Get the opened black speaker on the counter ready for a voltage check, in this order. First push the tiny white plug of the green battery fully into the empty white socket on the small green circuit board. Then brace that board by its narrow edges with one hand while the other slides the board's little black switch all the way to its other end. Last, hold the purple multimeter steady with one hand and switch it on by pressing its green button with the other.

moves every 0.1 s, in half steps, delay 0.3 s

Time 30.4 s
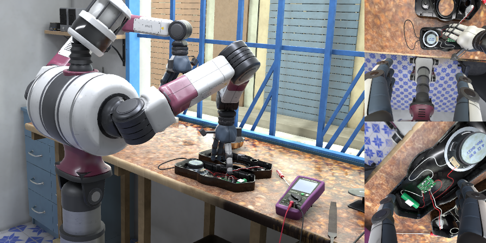C514 R543637648499600500482500598126t500425645i523575647m500574647r477574647e543538580 L501578663500600500571500430126t500576645i523426647m500426647r477426647e424519685

R500500498500514500500t500512500i500487500m500488500r500488500 L506512491503502497500e509526514
R500500500500526500500r500489500 L509518486506506493500
R500500500500540500500t500509499i500490499m500490499r500490499 L513526478507508487500
R500500500500548500500t500507499i500489499m500490499r500489499 L516536475510510484500
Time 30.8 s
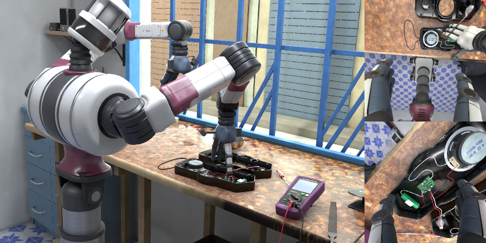C514 R543638648499600500483500599126t500426645i523573647m500572647r477572647e544539579 L501579663501600500571499430126t500576645i523426647m500426647r477426647e427530693

R500498500500554500500t500506500i500488500m500489500r500489500 L518540473510510482500
R500500500500558500500t500506500i500487500m500488500r500488500e488488508 L519540469511510480500
R500500500500558500500t500507500i500487500m500488500r500487500 L519540467511512480500
R500500500498558500500t500508500i500488500m500488500r500488500 L519542469512512482500
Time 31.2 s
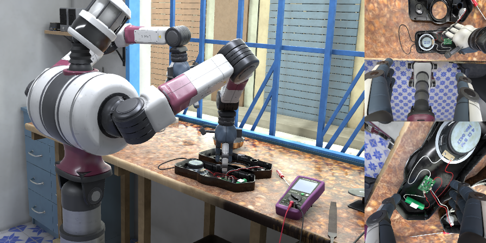C514 R543638648499600500511500599101t500438645i523557646m500557647r477557647e542537581 L504584659509599505567498426126t500576645i523426647m500426647r477426647e428531693

R500500500500558500500t500509499i500488500m500488500r500488500 L519542471510510482500
R500500500500558500500t500510499i500488500m500488500r500488500e488490508 L519542471511512480500
R500500500500558500500t500510500i500490500m500489500r500489500 L519542469511512480500
R500500500500558500500t500511500i500495500m500495500r500495500 L519542469511512480500
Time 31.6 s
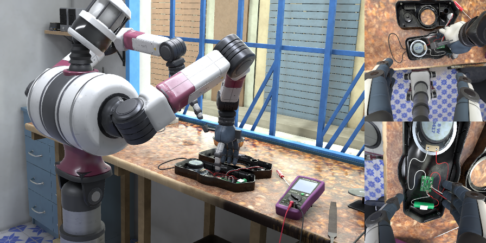C514 R543637648499600500552501585080t500445645i523542646m500543647r477543646e539534583 L508593653524596512560495420126t500576645i523426647m500426647r477426647e430532692

R500500500500558500500t500511500i500497500m500496500r500496500 L519540469511510480500
R500500500500558500500t500512500 L519542469513510480500
R500498500498558500500t500501500i500499500m500499500r500499500e485490511 L521542470512512482500
R500500500498558500500t500504500i500496500m500496500r500497500 L521542470510512482500
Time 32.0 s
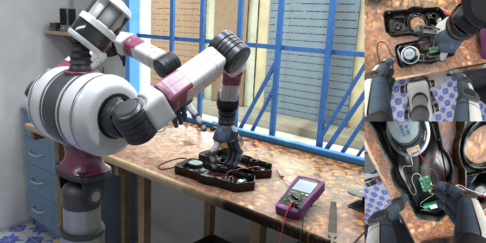C514 R543638648499600500584501555058t500456645i523530646m500531647r477531647e536531585 L513602646539590517552493415126t500576645i523426647m500426647r477426647e434533690

R500500500500558500500t500505500i500499500m500499500r500499500 L519542471511512480500
R500500500500558500500t500505500 L517542471511512480500
R500500500500558500500t500505500 L519542469511512480500
R500500500500558500500t500504499i500498500m500498500r500498500 L521544472511510480500
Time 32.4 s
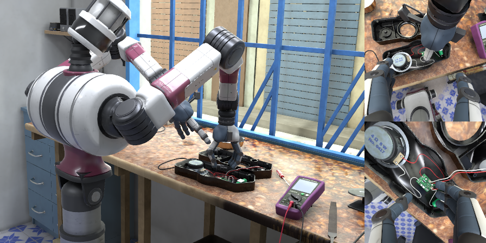C514 R543637648499600499598501519049t500463645i523529646m500530647r477529647e532529588 L517610640551583520544494411126t500576645i523426647m500426647r477426647e440535686

R500500500500558500500t500502500i500501500m500501500r500501500e483490513 L521544472512510482500
R500500500500556500500i500501500m500501500r500501500 L519540471512512482500
R500500500498552500500m500501500 L518536473510510482500
R500500500498544500500 L515532479508508483500
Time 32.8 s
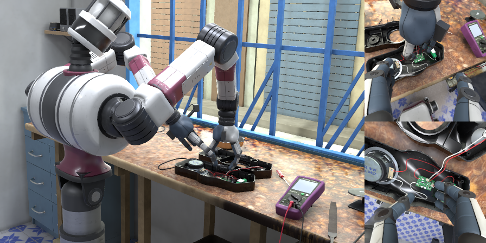C514 R543637648499600500595501470042t500469645i523528646m500528647r477528647e527526591 L522621633566572521535496406126t500576645i523426647m500426647r477426647e448540681

R500500502500532500500 L510526484506506489500
R500500500500522500500 L507518487504504493500
R500500500500512500500 L506508493503504497500
R500500500500506498500 L502502498500502498500
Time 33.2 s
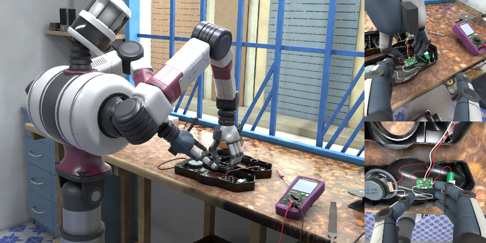C514 R543637648499600500577500436041t500469645i523528646m500529647r477528647e524524594 L526629628577561521527499404126t500576645i523426647m500426647r477426647e456548675

hold
hold
hold
R500510500
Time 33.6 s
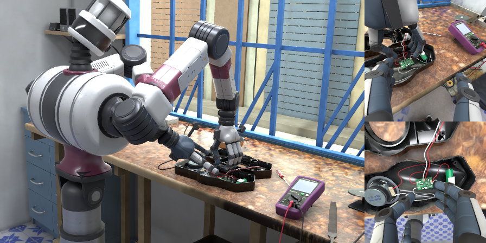C514 R544637648500600500569500427041t500469645i523528646m500529647r477528647e522524595 L527631626579558520525500403126t500576645i523426647m500426647r477426647e458550674

R500520500
R500530502498500500500
R500536502e507524516
R498538502498498498500e507524514
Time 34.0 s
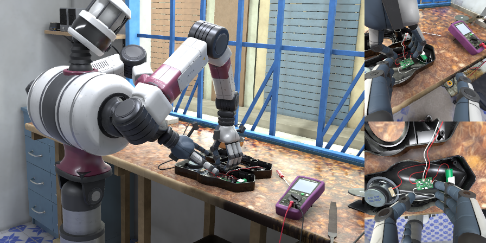C514 R543638648500600500569500427041t500469645i523528646m500529647r477528647e522524596 L527631626579557520525500403126t500576645i523426647m500426647r477426647e458550674

R498534500e503520513
R500526500
R500516500
R500510500
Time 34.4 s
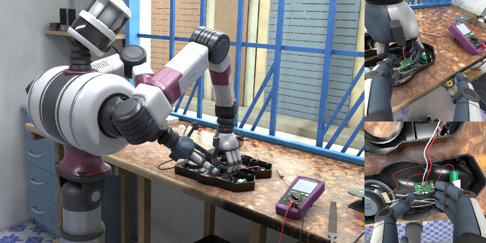C514 R543646648500600499569499428041t500469645i523528646m500529647r477528647e523529599 L527631626579558520525500403126t500576645i523426647m500426647r477426647e458550674

R500508500
R500506500
hold
hold
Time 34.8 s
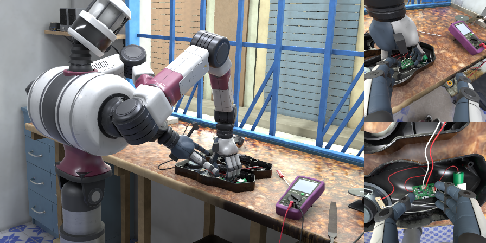C514 R543650648501600499569498428041t500469645i523529646m500529647r477528647e523531601 L527631626579558520525500403126t500576645i523426647m500426647r477426647e458550674

Rt500504500i500496500m500496500r500496500
Rt500505500m500495500r500495500
Rt500505500i500495500m500495500r500495500
Rt500505500i500496500m500498500r500495500
Rt500505500i500496500m500501500r500495500
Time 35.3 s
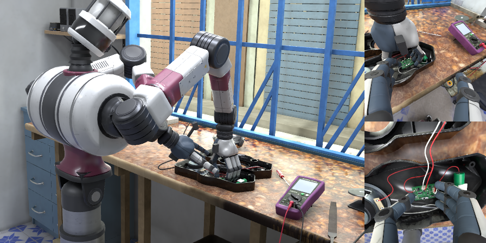C514 R543650648501600499569498428040t500470645i523528646m500528647r477528647e524532601 L527631626579557520525500403126t500576645i523426647m500426647r477426647e458550674

Rt500502500i500496500m500501500
Rt500505499i500498500m500497500
Rt500514495i500493498m500491498r500495498
Rt500522491i500489496m500487496r500490496
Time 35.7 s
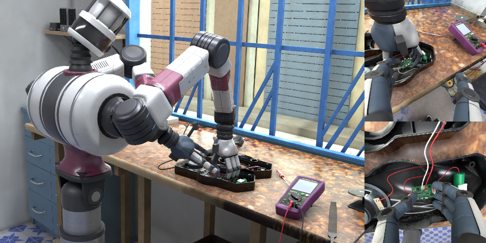C514 R543650648501600499569498428033t500475645i523523646m500525647r477522647e524532601 L527631626579558520525500403126t500576645i523426647m500426647r477426647e458550674

Rt500525490i500487496m500485496r500490496
Rr500493498
hold
Ri500491498m500484496r500498500 L500502500
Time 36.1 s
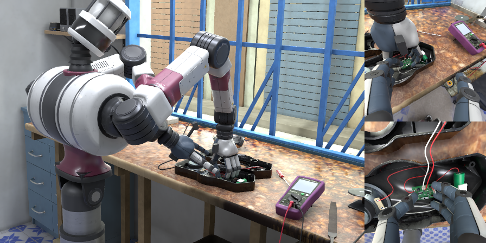C514 R543650648501600499569498428031t500477645i523520645m500526647r477516645e524532601 L527631626579557520525500403126t500576645i523426647m500426647r477426647e458550674

Rt500521491
Ri500490497r500499500
hold
hold
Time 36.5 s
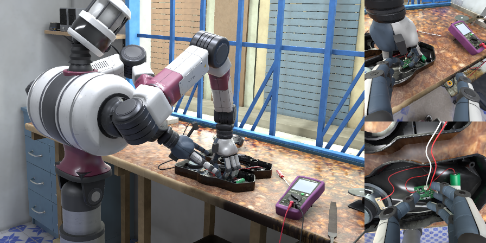C514 R543650648501600499569498428028t500480644i523519645m500525647r477509643e523531601 L527631626579557520525500403126t500576645i523426647m500426647r477426647e458550674

hold
R500500500500500500500
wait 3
Rt500518492i500491497m500484496r500501500
R500504498t500509496i500497499m500490498r500507502
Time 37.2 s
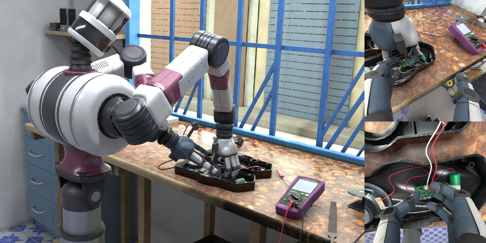C514 R543650648502600499569498428028t500480644i523519646m500525647r477508643e523531601 L527631626579558520525500403126t500576645i523426647m500426647r477426647e458550674

R500506498t500496500i500505500m500499499r500516503
R500506498500502502500t500490501i500509501m500503500r500519504
Rt500489501i500511501m500504500r500514502
Rt500492501i500510501m500505501
Ri500505500m500505501
Ri500501500m500505501
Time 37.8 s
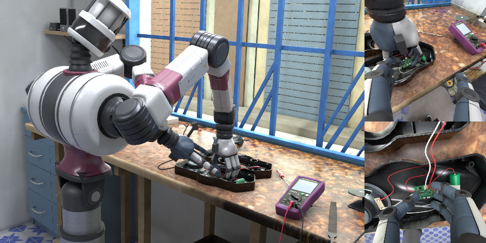C514 R543650648502600499569498428028t500479644i523520646m500525646r477518645e523531601 L527631626579557520525500403126t500576645i523426647m500426647r477426647e458550674

Ri500499500m500505501
R502502498
R502500498i500499500m500501500
R502500498m500498500
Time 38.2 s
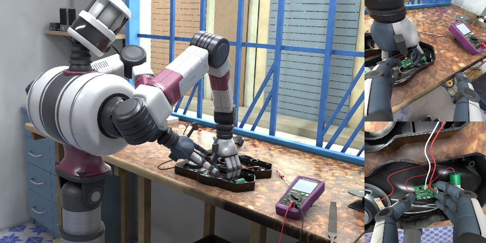C514 R543650648501600498569498427039t500470645i523530647m500527646r477528646e523532601 L527631626579557520525500403126t500576645i523426647m500426647r477426647e458550674

R502500498
hold
hold
hold
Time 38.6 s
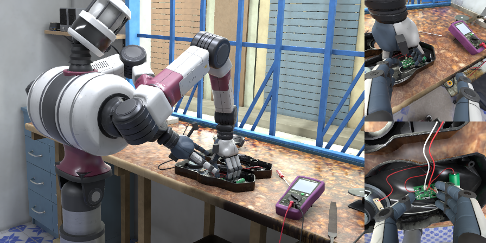C514 R544650648501600499569499427043t500470645i523529647m500531647r477528646e524532601 L527631626579558520525500403126t500576645i523426647m500426647r477426647e458550674

hold
R500502498
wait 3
R500504500
hold
R500500500
hold
hold
Rt500501500
hold
hold
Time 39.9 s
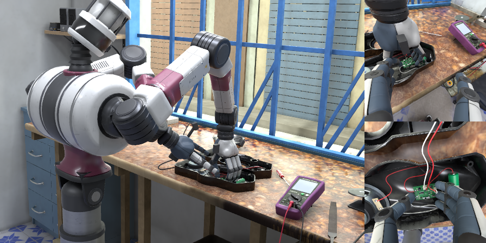C514 R544651647501600499569499427042t500469645i523529647m500529647r477528646e524532600 L527631626579558520525500403126t500576645i523426647m500426647r477426647e458550674

Rt500505500i500496500m500495500r500496500
Ri500495500r500495500
Rt500505500i500495500m500499500
Rt500505500i500495500r500495500
Rt500506500i500495500r500495500
Rt500501500i500499500m500498500r500501500
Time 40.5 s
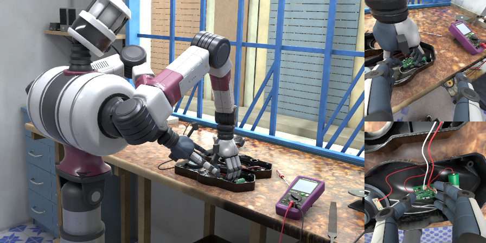C514 R544650647501600499569499427039t500471645i523526647m500528647r477525646e524532600 L527631626579558520525500403126t500576645i523426647m500426647r477426647e458550674

Rt500510497i500495498m500493498r500496499
Rt500518493i500490497m500488497r500491497
Rt500524490i500486496m500485496r500488496
hold
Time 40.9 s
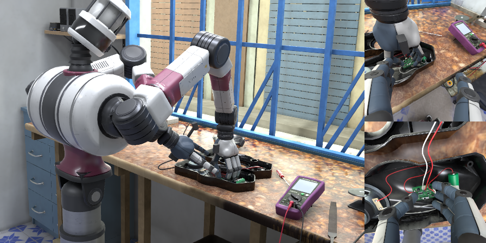C514 R544650647501600499569499427034t500476645i523523647m500527647r477522646e524532600 L527631626579558520525500403126t500576645i523426647m500426647r477426647e458550674

Rr500495499
hold
hold
hold
